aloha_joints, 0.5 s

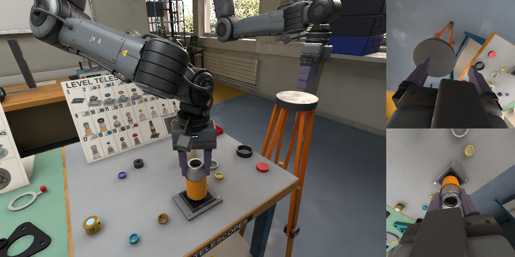R joints 10 29 -21 79 -72 -57 -45, 397 -294 954, 0 0 -100, 73 68 0, 46. L joints 10 -1 -8 92 0 -102 8, 487 184 1078, 0 0 -100, 0 -100 0, 94. Torso joints 725. Base. Camera 653 -564 1272, -61 63 -48, 74 68 -4
[0.180, -0.026, -0.133, 1.603, -0.007, -1.785, 0.143, 1.00, 0.177, 0.511, -0.358, 1.387, -1.265, -1.003, -0.792, 0.49, 0.725, 0.000, 0.000, 0.000]

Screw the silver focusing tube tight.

[0.181, -0.026, -0.133, 1.604, -0.007, -1.786, 0.143, 1.00, 0.102, 0.373, -0.131, 1.380, -1.256, -1.167, -0.242, 0.38, 0.725, 0.000, 0.000, 0.000]
